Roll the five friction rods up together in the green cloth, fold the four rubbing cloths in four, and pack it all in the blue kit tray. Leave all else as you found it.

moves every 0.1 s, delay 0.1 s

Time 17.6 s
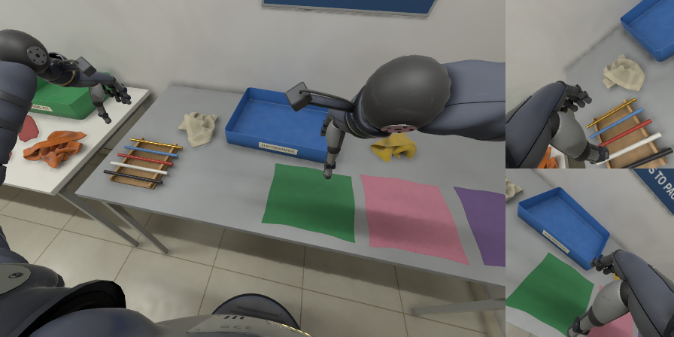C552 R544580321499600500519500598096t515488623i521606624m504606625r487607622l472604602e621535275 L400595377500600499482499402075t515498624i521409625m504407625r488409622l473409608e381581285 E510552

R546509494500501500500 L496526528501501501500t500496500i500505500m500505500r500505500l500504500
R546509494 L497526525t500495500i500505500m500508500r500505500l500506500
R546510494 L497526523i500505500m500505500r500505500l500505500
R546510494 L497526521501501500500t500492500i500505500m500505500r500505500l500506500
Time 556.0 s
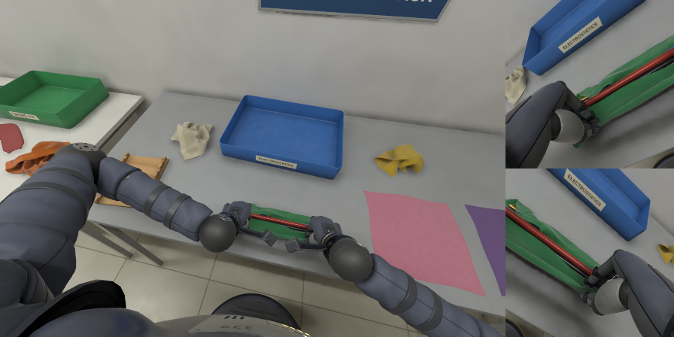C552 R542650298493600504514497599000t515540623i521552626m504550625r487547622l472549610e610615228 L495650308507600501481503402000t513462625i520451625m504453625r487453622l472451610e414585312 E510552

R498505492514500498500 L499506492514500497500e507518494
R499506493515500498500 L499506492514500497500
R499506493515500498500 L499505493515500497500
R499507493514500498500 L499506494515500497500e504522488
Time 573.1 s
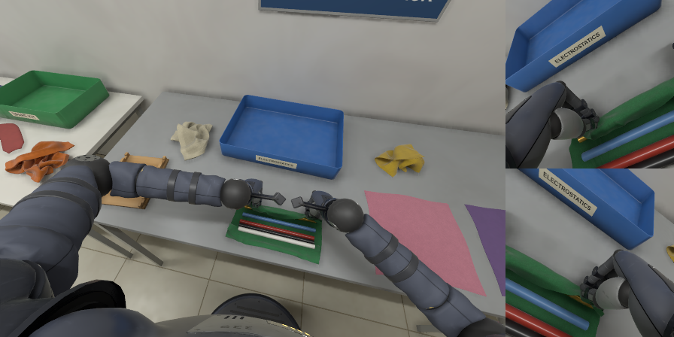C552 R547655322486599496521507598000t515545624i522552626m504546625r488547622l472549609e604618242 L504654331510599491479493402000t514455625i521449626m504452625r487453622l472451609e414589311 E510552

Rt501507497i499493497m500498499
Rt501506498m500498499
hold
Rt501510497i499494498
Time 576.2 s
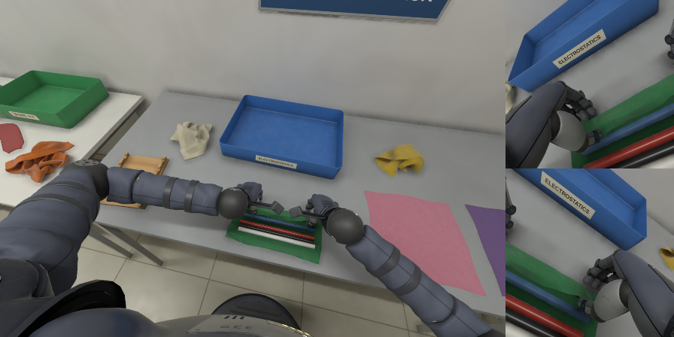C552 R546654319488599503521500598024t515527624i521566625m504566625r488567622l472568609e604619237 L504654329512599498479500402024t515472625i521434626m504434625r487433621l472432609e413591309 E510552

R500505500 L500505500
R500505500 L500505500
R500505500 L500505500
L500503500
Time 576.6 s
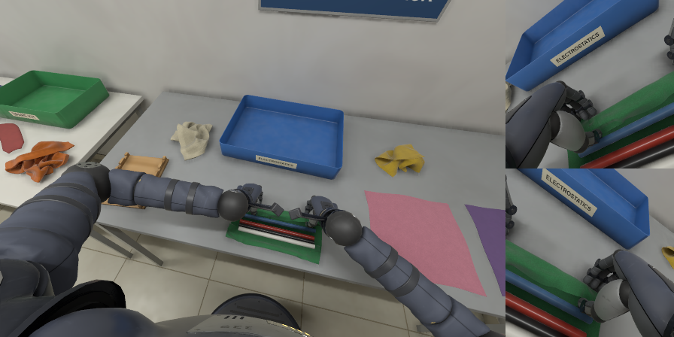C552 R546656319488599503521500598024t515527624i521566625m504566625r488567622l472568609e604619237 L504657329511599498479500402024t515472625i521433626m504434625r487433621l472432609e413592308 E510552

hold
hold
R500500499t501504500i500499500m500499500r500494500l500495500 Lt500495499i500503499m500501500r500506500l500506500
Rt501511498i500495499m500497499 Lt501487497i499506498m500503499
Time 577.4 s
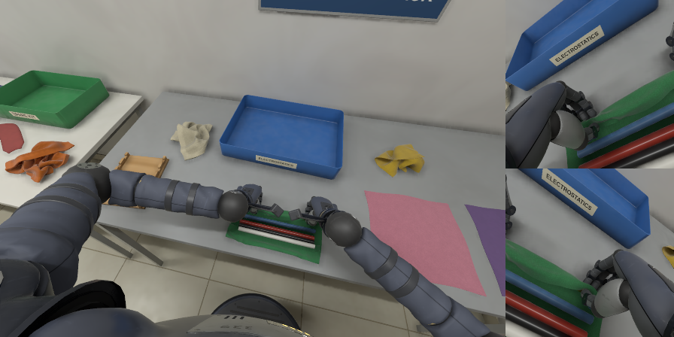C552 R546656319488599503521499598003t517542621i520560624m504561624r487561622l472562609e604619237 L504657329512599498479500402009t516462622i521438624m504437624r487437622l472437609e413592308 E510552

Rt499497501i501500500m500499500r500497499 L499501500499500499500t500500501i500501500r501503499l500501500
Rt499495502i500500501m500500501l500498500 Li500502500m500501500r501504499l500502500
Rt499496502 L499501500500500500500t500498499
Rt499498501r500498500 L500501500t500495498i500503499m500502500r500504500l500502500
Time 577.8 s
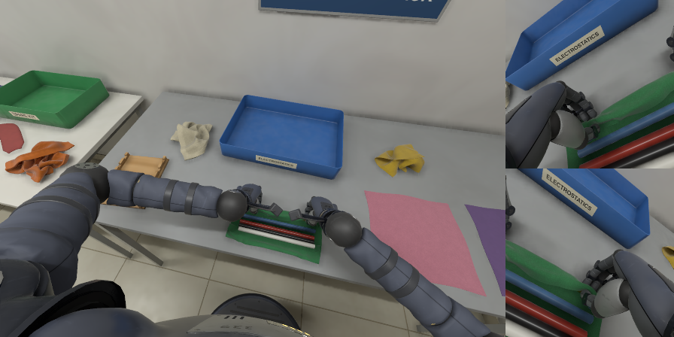C552 R546656319488599503521499598007t516538622i521560625m504561625r487559622l472560609e604619236 L503657328512599497479500402011t516464623i521439625m504437625r488439622l472439609e413592308 E510552

Rt500501500i500499500m500498500r500497500l501499500 Lt500493498i500503499
Rt500502500i500498500 Lt500495499
Rl500499500 Lt500496499i500501500
Rt500503499m500498499r500497499l500498500
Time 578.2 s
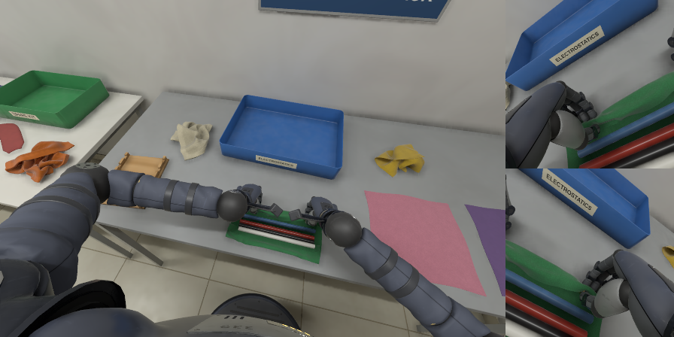C552 R546656319488599503521499598008t516537623i520559625m504560625r487558622l473559609e604619236 L503657328512599497479500402011t515465624i521440624m504438625r487439623l472440609e413592308 E510552

Rt500504499i500498499
Rr501497499 Li500502500
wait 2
Lt500495499
Ll500501500
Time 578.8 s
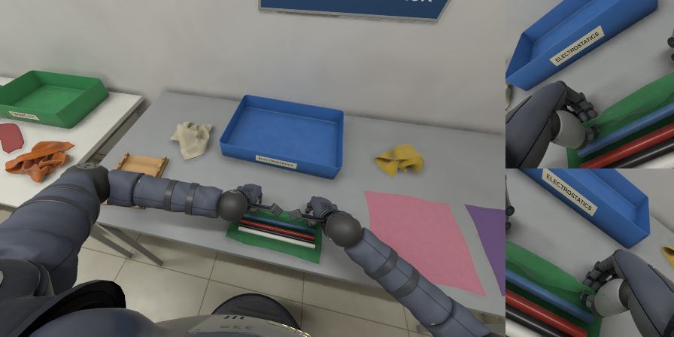C552 R546656319488599503521499598007t516537623i521559624m504560625r488558622l473557609e604619236 L503657328512599497479500402011t515465624i521440625m504438625r487440623l472440609e413592308 E510552

Lr500504499
R500501501499500501500 L501500501m500501500
R501500502r500497500 L501499502t501493498i500503499m500502500
R501500504500501500500 L501499504t501494498i500502499
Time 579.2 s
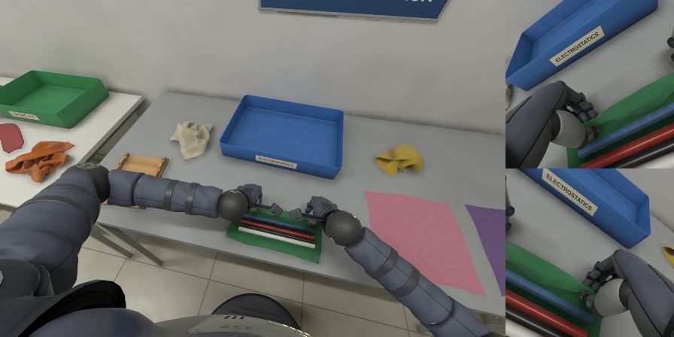C552 R546656319487599502521500598006t516537623i521558624m504559624r488558622l473557609e604619237 L504656329512599497479500402010t515465624i521441625m504439625r487440623l472441609e413592308 E510552

R501500505 L501499506
R501500506 L501500507501499500500
R502501508 L502501508e503497503
R502501509501500500500 L502501508
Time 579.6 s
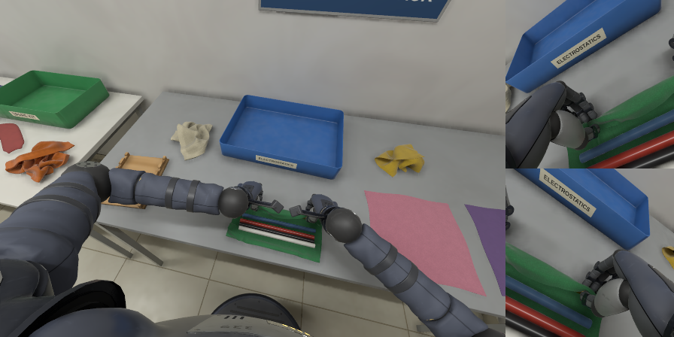C552 R547656322488599503521500598005t516538623i520558624m504559624r487557623l473557609e604619239 L504656331512599498479501402008t515464623i521442624m504439625r487441622l472441609e414591309 E510552

R502501510 L502501509501500500500
R502501511501500500500 L502501510t500495499
R503501512 L503501512
R503501512501500500500 L503501513501500499500
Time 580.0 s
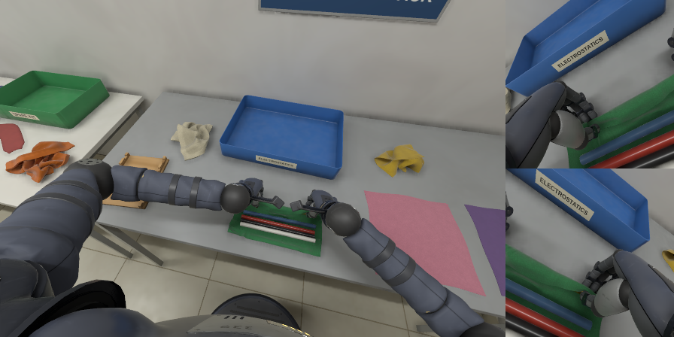C552 R548656326488599504521499598005t516538623i520558624m504559624r487557623l473557609e603619241 L505656336512599499479502402008t515464624i521442624m504439625r487441622l472441609e415591310 E510552

R503501513 L503501513
R503501513501500499500 L502501512
R503501513 L503501512501500500500
R503501513501500500500 L503501513
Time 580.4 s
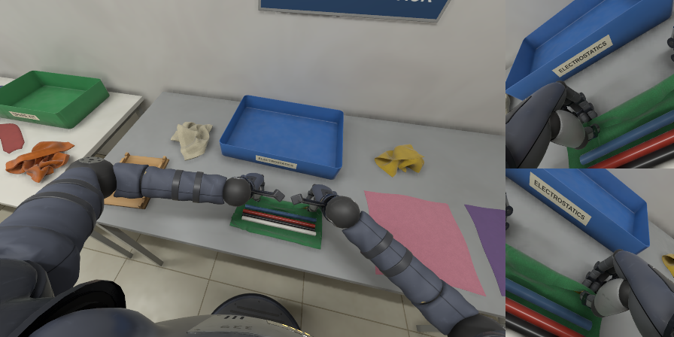C552 R549656331489599505521497598005t516538623i520558624m504559624r487557623l473557609e602619244 L506656341513599500479503402008t515464624i521442624m504439625r487441622l472441609e416590311 E510552

R503501513 L503501513501499500500
R503501513501500500500e500498508 L503502513501499500500e505497504
R503501513e500498508 L503502513501500500500
R503502512501501500500e499499507 L503501513501500500500
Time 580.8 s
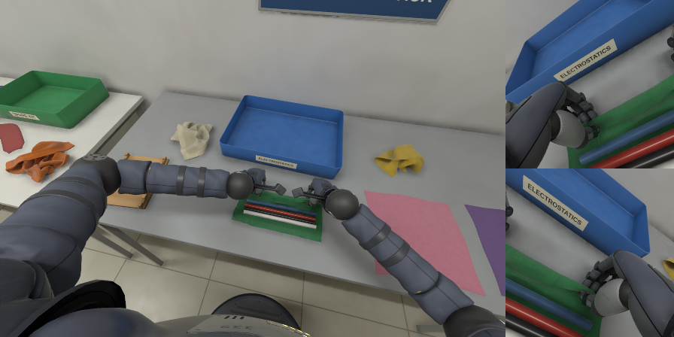C552 R550656337489599506521496598005t516538623i520558624m504559624r487557623l473557609e602618247 L507656346513599502479504402008t515464624i521442624m504439625r487441622l472441609e418589312 E510552

R502502512 L502502511
R502501511501500500500 L502502510501500500500
R502501510 L502501510
R502502509501500499500 L502501510
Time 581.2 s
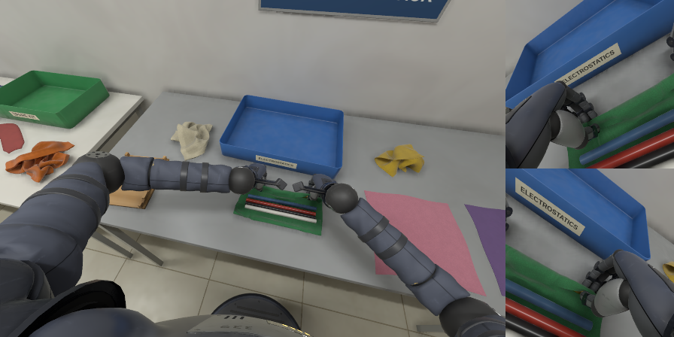C552 R551656341489599508521495598005t516538623i520558624m504559624r487557623l473557609e601617250 L508656351513599503479506402008t515463623i521442624m504439625r487441622l472441609e419589313 E510552

R502502508 L502502508501499499500
R502502507501500500500 L501502507
R501502506 L501502506
R501502505 L501502505
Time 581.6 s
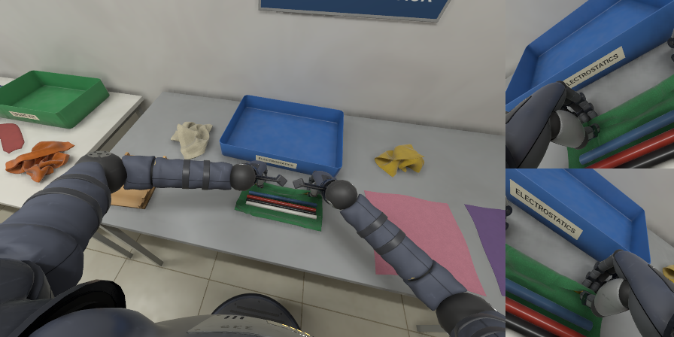C551 R551656345489599509521494598005t516538623i520558624m504559624r487557623l473557609e601617252 L509656354514599504480507402007t515463623i521442624m504440625r487441622l472441609e420589314 E510552

R501502504 L501502503
L501502502
hold
hold
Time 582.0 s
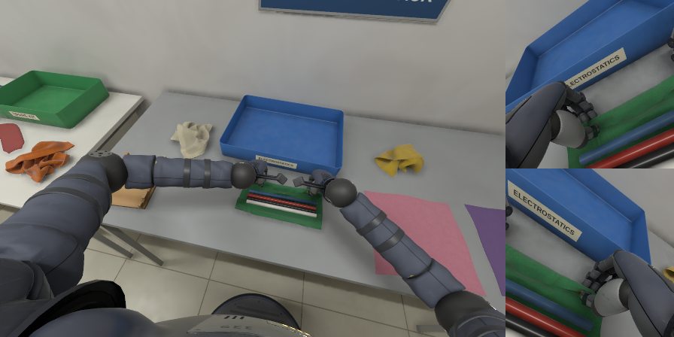C552 R552656345489599509521494598005t516538623i520558624m504559624r487557623l473557609e600617252 L509656355514599504480507402007t515463623i521442624m504440625r487441622l472441609e420589314 E510552

hold
hold
hold
hold
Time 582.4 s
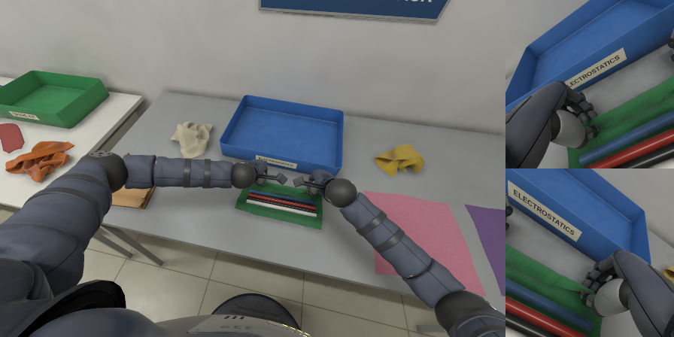C552 R552656345489599509521493598005t516538623i520558624m504559624r487557623l473557609e600617252 L509656355514599504480507402007t515463623i521442624m504440625r487441622l472441609e420589314 E510552

hold
R501501500t500502499r500498499 L500501500500500501500t500496499
R501500500499501500500t500498501i500503501m500502501r500502499l500504500 L500500500499501501500t500501500i500498501m500499500r500499499l500497500
R500498500t499492501i500507501m500506501r500508499l500507500 L500499500t500507501i500493501m500495500r500494499l500492500
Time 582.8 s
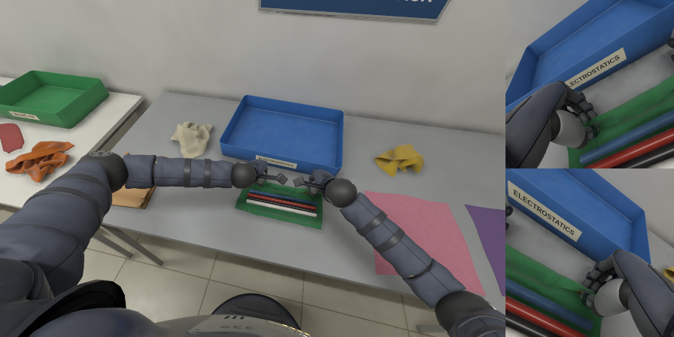C552 R552656345489599508521494598006t516538623i520558624m504559624r487557622l473558609e600617252 L509656354513599503479506402008t515463623i521441624m504439625r487441622l472441609e420588314 E510552

R500496500499500500500t499491501l500509500 L500497500t500508501i500494501l500492500
R500494500t499491500i501506500m500506500r500508500l500508500 L500494499t500509501i500494501m500495501r500493500l500492500
R500494500t500495500m500503500r500504500 L500494499t500505500i500497500l500496500
R500494499t500496500i500503500m500503500r500503500l500504500 L500494499t500503500i500497500m500498500l500497500
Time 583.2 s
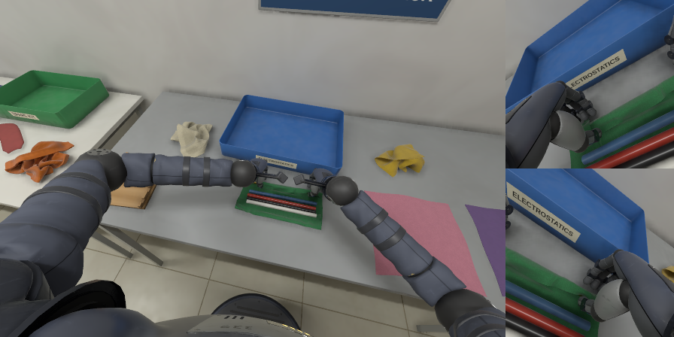C552 R552654345489599508521495598023t515528624i521566625m504566625r487567622l473568609e600617253 L509654354513599503479506402024t515473624i521434626m504433626r487433621l472431609e420587314 E510552

R500495499m500502500r500502500 L501495499t500502500m500498500r500498500
R500495500 L500495500
R500495500i500501500 L500495500m500499500
hold
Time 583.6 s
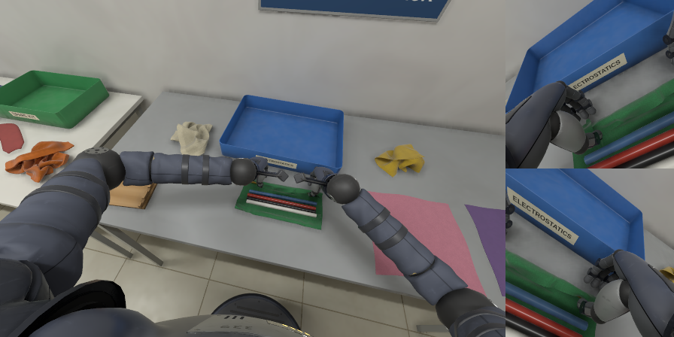C552 R552652345489599508521495598027t515526624i521568625m504568625r487569622l472570609e601616253 L509652354513599503479506402027t515474624i521432625m504432626r487431622l472430609e419587314 E510552

R500499500
hold
hold
R499498497501500499500t500498500i500501500m500502500r500501500l500502500 L497498497t500502500i500498500m500499500r501499500l501498500
R498496493501500498500t500496500i500503500m500504500r500503500l500504500 L494495495501500501500t500504500i500496500m500497500r501497500l501496500
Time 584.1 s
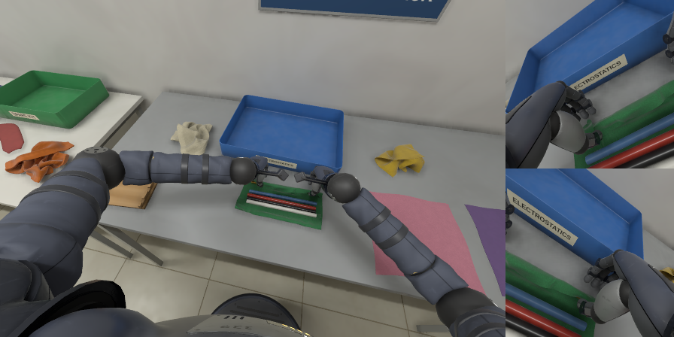C552 R552651344490599508521494598028t515525624i521569625m504569625r487569622l472571609e601616253 L509651353513599503479506402028t515475624i521432625m504431625r487431622l472429609e419586314 E510552

R498495490502500498500i500503500r500503500 L492494492503499502500m500497500r500497500e493495500
R497494488502500497500t500496500i500505500m500504500r500505500l500504500 L490494490504499502500t500503500i500497500m500497500r500497500l500497500
R497495487502500497500l500503500 L490495488503500502500t500503500i500497500m500497500r500497500l500497500
R497496486503500497500t500496500i500504500m500504500r500504500l500504500 L491496487503500502500t500503500i500497500m500497500r500497500l500497500
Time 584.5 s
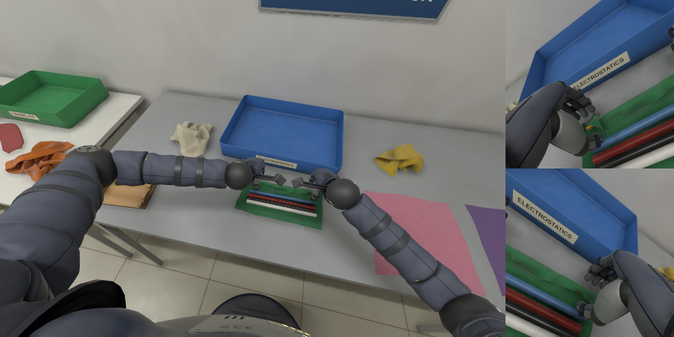C552 R551648340494599511521490597038t515521624i521574625m504574625r487574622l472576609e602617250 L505648350510599508479510403037t515479624i521427625m504427625r488427622l473425609e415585313 E510552

R496498484503500496500t500496500i500503500m500504500r500503500l500504500 L492497486504500502500t500505500i500496500m500496500r500496500l500496500
R496499484503500496500t500496500i500504500m500504500r500504500l500504500 L494498485504500502500t500503500
R496500484503500498500t500496500l500503500 L495500484504499501500t500504500i500496500m500496500r500496500l500496500
R497502484504500499500t500496500i500504500m500503500r500504500l500503500 L496502483504500499500r500497500
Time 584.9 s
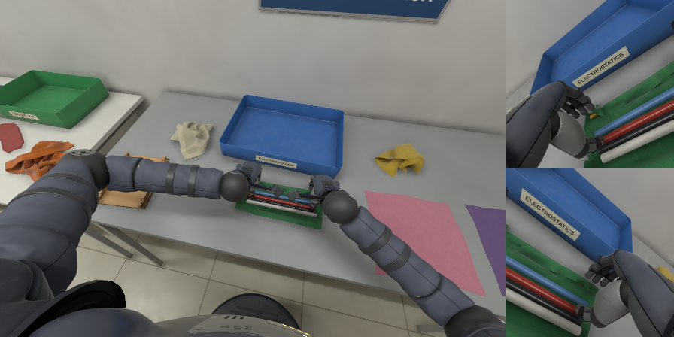C552 R549648333498599516521485597047t515516624i521578625m504578625r487579622l472581610e602618245 L502648343508599514480515403045t515483624i521423626m504423626r488422622l473420609e413587311 E510552

R496504483504500499500m500503500l500503500e504501486 L497504484504500499500t500504500i500496500m500496500r500496500l500496500
R496505484504500499500t501497500i500503500m500504500r500503500l500503500 L497505485504500499500
R498508489503500499500 L498509488503500499500t500503500i500497500m500497500r500497500l500497500e499506496
R498512493502500499500 L498513492502500500500
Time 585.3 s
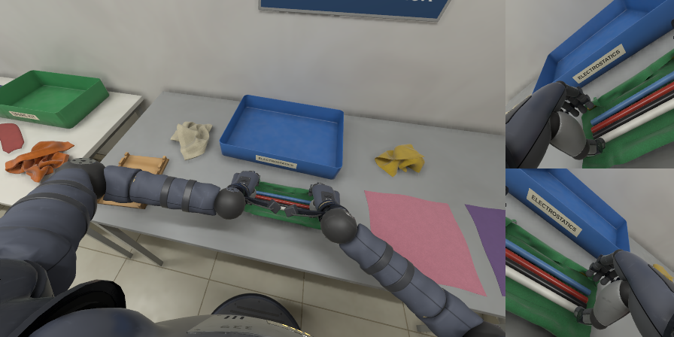C552 R548650327500598522520479596054t515512624i521582625m503582625r487582622l472584610e603619239 L500650337510598519480521404053t514487624i521419626m504419626r488418622l473416609e412590309 E510552

R499511497 L499511497502500500500
R500508499501500500500 L500508499
R500504500
hold
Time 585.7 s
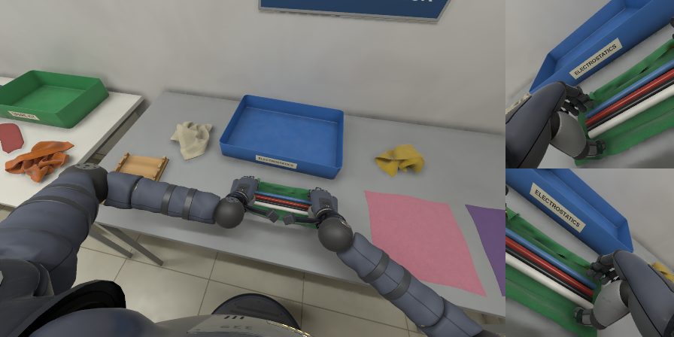C552 R548654326500597523520477595055t515512624i521582625m503583625r487582622l472585610e603620237 L500654336509597521480522405055t514488624i521418626m504418626r488417622l473415609e412592307 E510552

hold
R501500505499500501500 L501500506499500500500
R502500510497500502500 L502500511497500500500
R503501510495500502500 L502501510495500501500
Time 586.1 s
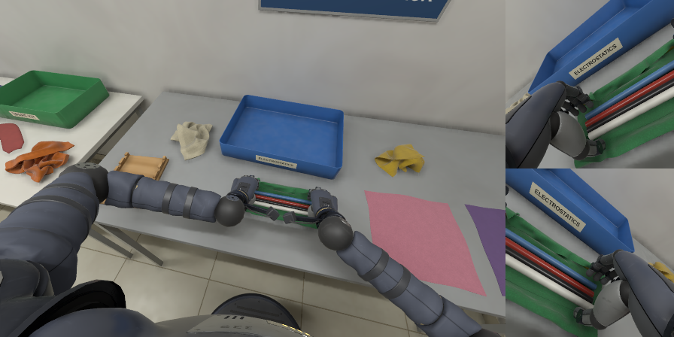C552 R548654328499598521521479596055t515512624i521582625m503583625r487582622l472585610e603620239 L501654339510598519480521404055t514488624i521418626m504418626r488417622l473415609e412591308 E510552

R502502507494500501500 L502503506494500501500
R501503503494500501500 L501503503494500501500
R500502501494500501500 L500502502495500501500
R500503501494500501500 L500502501494500501500
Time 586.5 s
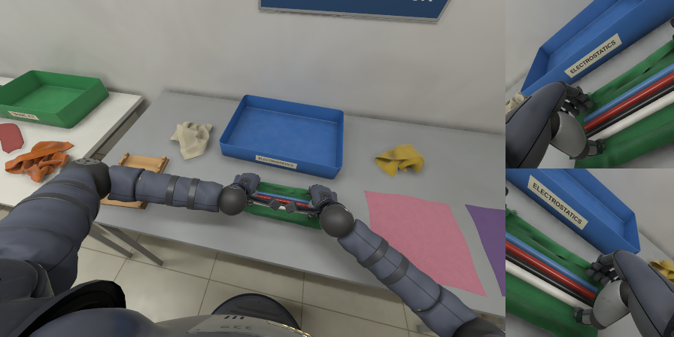C552 R549655330497599512521489597055t515512624i521582625m503583625r487582622l472585610e602619242 L501655340508599511480512403055t514488624i521418626m504418626r488417622l473415609e413590310 E510552

R500503502494500501500 L500503501494500502500
R500503501494500502500 L500504501494500502500
R500502501495500502500 L500503501494500501500e503494504
R501501501497500501500
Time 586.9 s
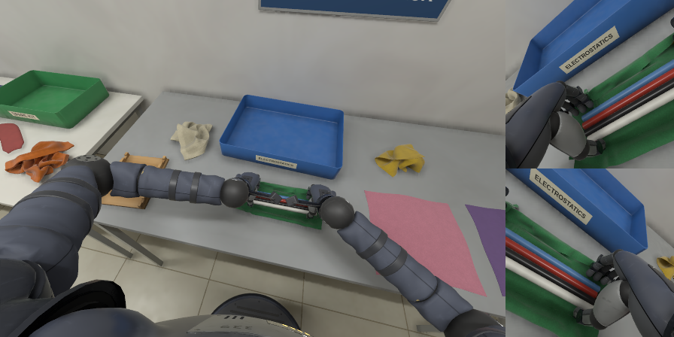C552 R549657330495600504521497598055t515512624i521582625m503583625r487582622l472585610e601619245 L501657340506600501479502402055t514488624i521418626m504418626r488417622l473415609e414588311 E510552

R500500500
hold
hold
L500501500
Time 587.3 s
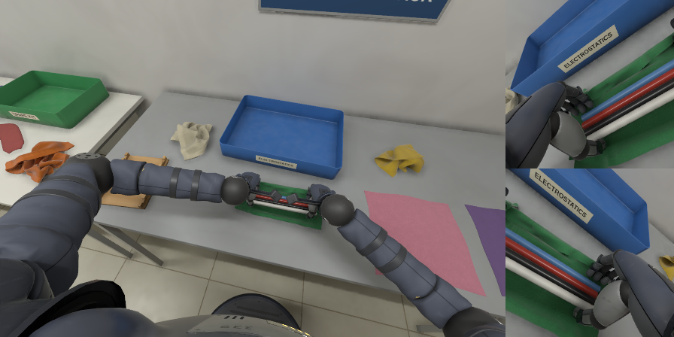C552 R549657330495600503521498598055t515512624i521582625m503583625r487582622l472585610e601619245 L501657340506600501479502402055t514488624i521418626m504418626r488417622l473415609e414588311 E510552

R500501500 L500502500
R500502500 L500503500
L500503500
R500501500 L500504500
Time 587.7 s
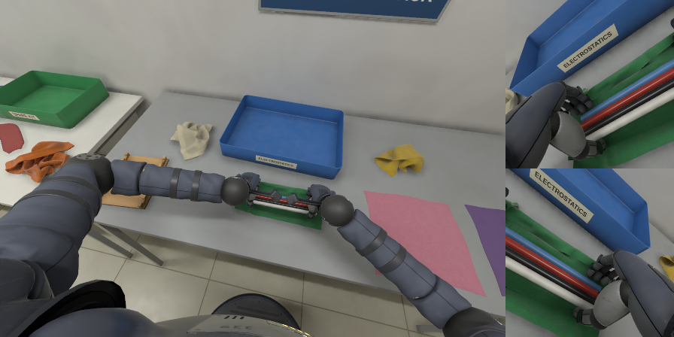C552 R549657330495600503521498598055t515512624i521582625m503583625r487582622l472585610e601619245 L501657341506600501479502402055t514488624i521418626m504418626r488417622l473415609e415588311 E510552

R500501500 Lt501500500
R500502500 Lt501500500
Rt499499501
R500502500t499497501i500502500m501502500r500502500l500502500 L500503499t502502500i500498500m500497500r500498500l500498500
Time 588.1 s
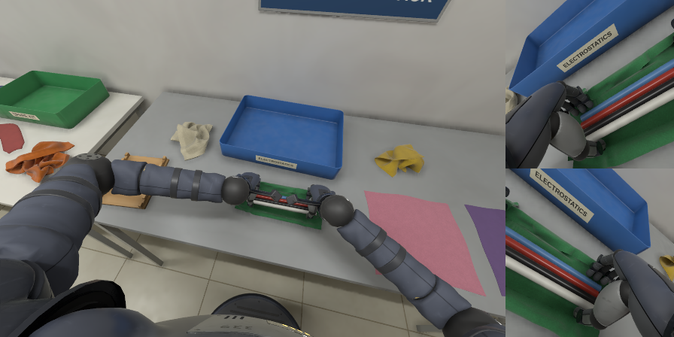C552 R549657330495600503521498598055t515512624i521582625m503583625r487582622l472585610e601619246 L501657341506600500479501402056t514489624i521418626m504418625r488417622l473415609e415588311 E510552

Rt499496501 Lt502503500
R500503500t500495500i500502500m500501500
L500503499r500499500
Rt500494500i500503500m500502500r500503500l501502500 Lt501505501i500498500m501498500r500497500l500498500
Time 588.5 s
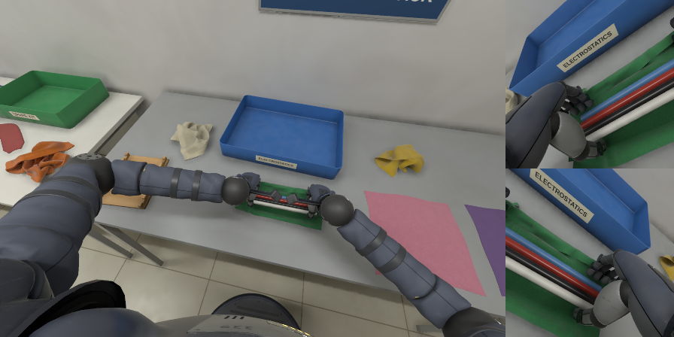C552 R548657330494600503521499598059t515510625i521584625m504584625r487584622l472587610e601619246 L501657341506600500479502402059t515490624i521416626m504416625r488416622l472413609e415588311 E510552

R500503498t500494500 L500504498t501506501m501497500
R500503497t500492499i500504500m500504500r500504500l500503499 L499504497t501507500i500497500m500497500r500497500l500498500
R500503497 L499504496t501507500i500497500r500498500l500498499
R500503497t500492499i500503500m500504500r500504500l500504499 L499503496t501509500i500496500m500497500r500496500l500497499
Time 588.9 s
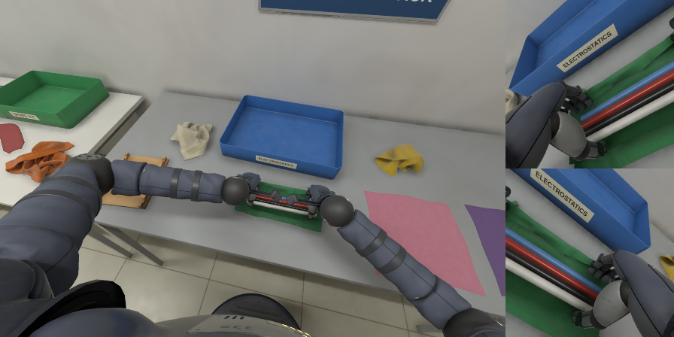C552 R548657330494600503521499598068t515505624i521588625m504588625r487588622l473588610e601619245 L501657340506600500479501402066t515494625i521413626m504412625r487412622l473411609e415588311 E510552

R500503497t500493500 L499503496t501508500m500497500r500497500
R500503497t500493500i500503500m500505500r500503500l499506498 L499504497t501508499i500496500m500495500r500496500l500495498
R499503497t500494500i500503500m500505500 L499504497t500506499m500497500l500497499
R499503497t500494499i500504500m500507500r500504500l500504498 L499503497t500507499i500496500m500495500r500496500l500496498
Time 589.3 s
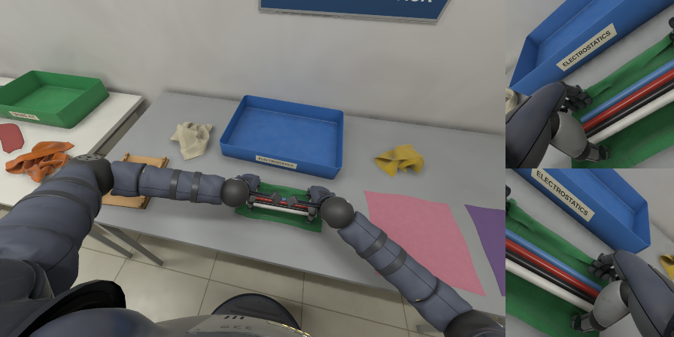C552 R548657329494600503521498598078t515498624i521591625m504591625r487592622l472593608e601619245 L501657339506600500479501402077t516501624i521408626m504409625r487408622l473408608e414589311 E510552

R499503497t500495499 L499503497m500495500
R500503497t501495499i500504500m500507500r501504500l500504498 L499503497t500506499i500496500m500494500r500497500l500496498
R500503497t501496500m500507500 L499503497t499504499m500494500r500498500
R500503497t500496500i500504500m500508500r500503500l499506497 L499503497t499505499i500497500m500493500r500496500l499494497
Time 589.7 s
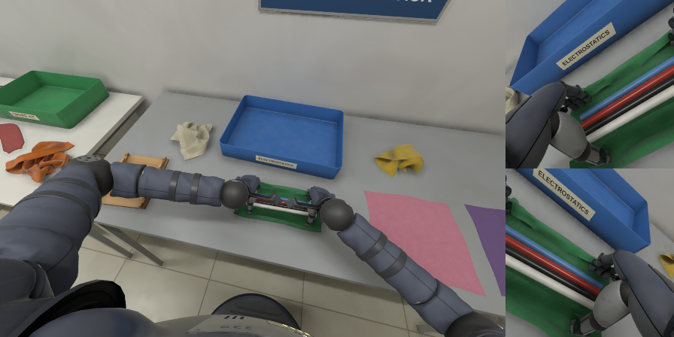C552 R548658328495600503521498598088t515493623i521596625m504597625r488596622l473594607e602619244 L501657338506600501479502402087t516506624i521404626m504404625r487404622l473407608e414589311 E510552

Ri500502500m500507501l499505498 L499503498m500493500r500497500
R500503498t500497500i500503500m500507501r500504500l499506497 L498503498t499505500i500497500m500492500r500496500l499494497
R500503498 L498503498
R500503498t500497499i500503500m500506500r500504500l500504498 L499504498t500503499i500496500m500492500r500497500l499494497
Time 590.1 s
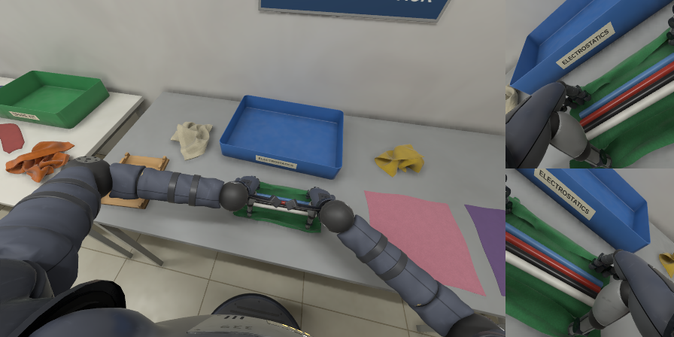C551 R548657327495600503521498598096t515491624i521600625m504603626r488601622l473598606e602619243 L501658337506600501479502402096t515511623i521400626m504398625r487399622l473404606e414590310 E510552

R500503498 L499504498
R500504498t500496498i500503499m499506499r500503500l499505497 L499504498t500503498i500497499m499492499r500496500l499494497
R500503498t500497499i500502500 L499504498t500503499
R500503498t500498499i500503499m499505499r500503500l500503498 Lt500503499i500498499m499493499r500497500l499495497
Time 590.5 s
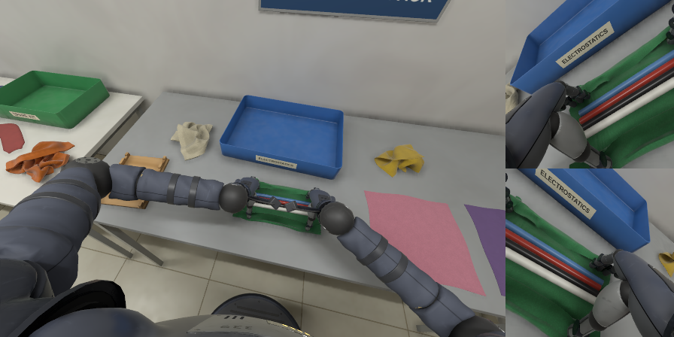C551 R548658326495600503521498598096t515488622i521604625m504607625r488604622l472600604e602620242 L501658336506600501479502402096t515513622i521397625m504393625r487395622l472399604e414590310 E510552

R500503498r500503500 L498503499t500503499i500498500r500498500
R500503498t500501500m500503500l499504498 L498503498t500501499
Rt500502500i500501500 Lt500499500
R500503499t501503501m500500501 L499503499t500497501m500498500
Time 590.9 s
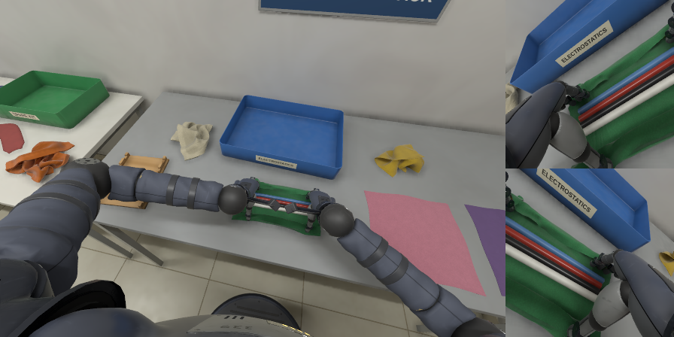C552 R547658325495600503521498598096t515489622i521606624m504610625r487607622l472603603e602620242 L500658335506600501479502402096t515514621i522395624m504389624r487393622l472399604e413590310 E510552

Rt501504501 Lt501495502m500500501
Rm500498500 Lt501495502m500501501
Rm500497500 Lt501495501m500502501
Rm500496501 Lm500503501
